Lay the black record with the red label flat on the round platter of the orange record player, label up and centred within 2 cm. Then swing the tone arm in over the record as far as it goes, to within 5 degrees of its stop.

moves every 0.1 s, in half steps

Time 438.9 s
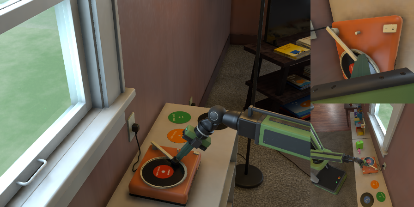C530 R512754568442582506581558492000e571700550

R500500500
hold
hold
hold
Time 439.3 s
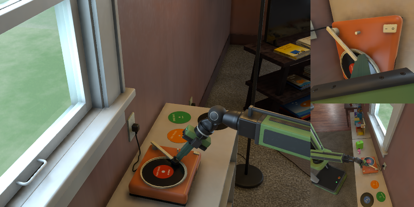C530 R512754568442581506581558492000e571700550

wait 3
R506496502501500503500
R512492504501500506500
R522478503503500514500
R523464502503500524512
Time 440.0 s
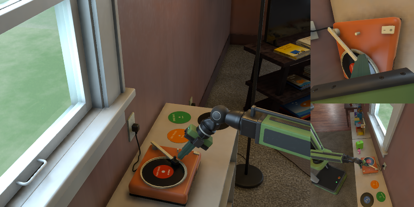C530 R514753568439579506579561492000e575700550

R512448508503500534500
R495436518503500538540
R479430530503500541539
R475424536505500542540
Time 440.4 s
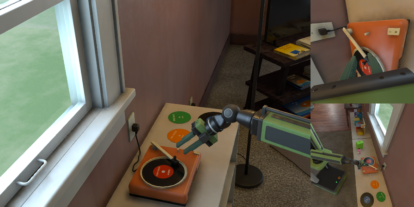C530 R514743571424564507564577493040e585700550

R474418538505500542540
R477416537505500542540
R483428532503500534540
R490444525503502527526
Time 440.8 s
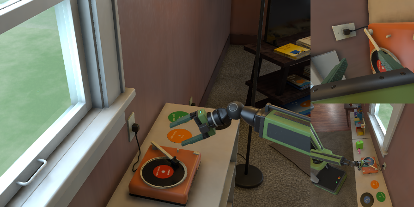C530 R510729577411544509544590496098e589700555

R495466514
R497482505502500508500
hold
hold
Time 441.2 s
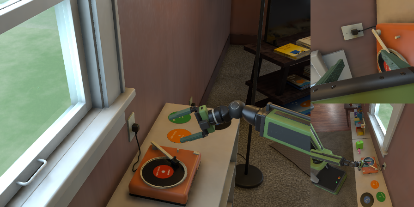C530 R510725579408538510538593496109e590700555

hold
hold
hold
hold
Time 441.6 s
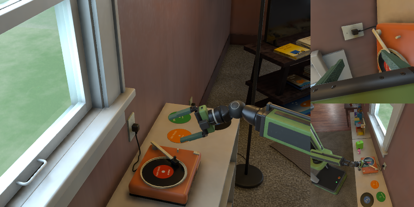C530 R510725579408538509538593497109e590700555

hold
hold
hold
hold
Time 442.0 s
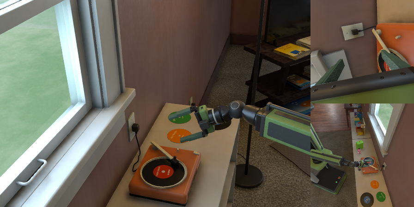C530 R510725579408538509538593497109e590700555

done
